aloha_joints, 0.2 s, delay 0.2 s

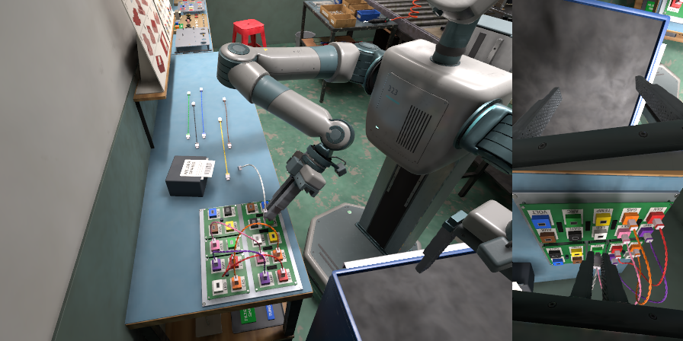R joints 99 12 -99 127 -124 99 -40, 560 14 910, 66 -3 -75, 32 91 25, 13. L joints 128 68 -101 117 -66 106 -130, 452 400 1063, 0 0 -100, 0 -100 0, 128. Torso joints 591. Base. Camera 805 403 1509, -33 -63 -70, -88 47 -1
[2.240, 1.191, -1.757, 2.036, -1.151, 1.849, -2.261, 1.00, 1.732, 0.204, -1.734, 2.215, -2.163, 1.720, -0.700, 0.10, 0.591, 0.000, 0.000, 0.000]

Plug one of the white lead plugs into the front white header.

[2.241, 1.191, -1.756, 2.034, -1.149, 1.850, -2.262, 1.00, 1.712, 0.195, -1.702, 1.977, -1.953, 1.590, -0.987, 0.00, 0.591, 0.000, 0.000, 0.000]
